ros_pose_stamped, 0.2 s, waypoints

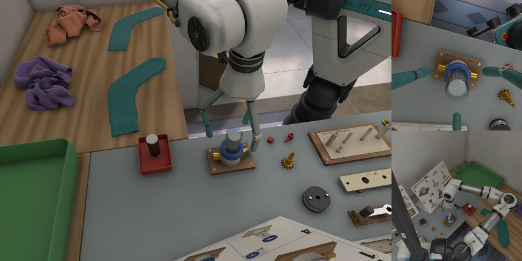R 409 -114 113, 3 4 -100, -52 85 2, 98, tips 0 -56 200, 48 28 200, -48 28 199. Camera 741 29 593, -48 -37 -80, -61 80 -1
pose: {position: {x: 0.4095, y: -0.1145, z: 0.1134}, orientation: {x: -0.271, y: 0.962, z: 0.013, w: 0.018}}
gripper: {position: 0.0984}
thumb: {thumb_x: 0.0000, thumb_y: -0.0560, thumb_z: 0.1998}
index: {index_x: 0.0479, index_y: 0.0275, index_z: 0.1998}
middle: {middle_x: -0.0479, middle_y: 0.0281, middle_z: 0.1994}

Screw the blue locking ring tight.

pose: {position: {x: 0.4042, y: -0.1215, z: 0.1603}, orientation: {x: -0.270, y: 0.957, z: 0.066, w: 0.086}}
gripper: {position: 0.1050}
thumb: {thumb_x: 0.0000, thumb_y: -0.0587, thumb_z: 0.1996}
index: {index_x: 0.0509, index_y: 0.0292, index_z: 0.1997}
middle: {middle_x: -0.0512, middle_y: 0.0296, middle_z: 0.1993}
